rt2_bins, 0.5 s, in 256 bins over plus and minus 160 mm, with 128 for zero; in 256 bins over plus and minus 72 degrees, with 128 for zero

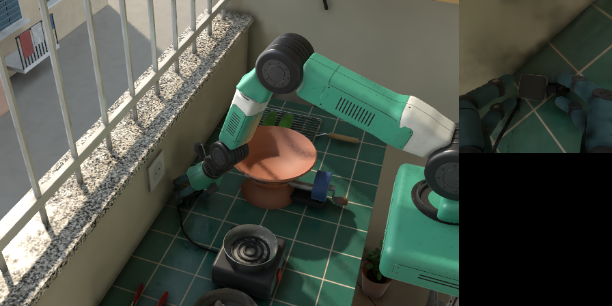R 685 -100 45, 52 -16 -84, -60 -77 -23, 55, tips 18 -35 146, 18 36 147, -18 36 146, -18 -36 146. Camera 216 909 1073, 26 -74 -62, -94 -34 2

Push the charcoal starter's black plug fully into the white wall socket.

0 132 128 127 121 135 121 144 128 128 128 128 128 128 128 128 128 128 128 128
